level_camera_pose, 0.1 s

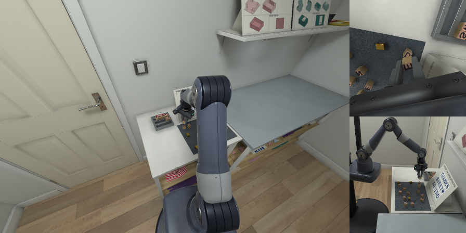R 70 613 573, -1 100 4, -78 -3 63, 21. Base. Camera 702, 0 70 71, 100 0 0
R518653393499600504422497563021 B500500500

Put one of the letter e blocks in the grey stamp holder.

R502653400498600505439494579000
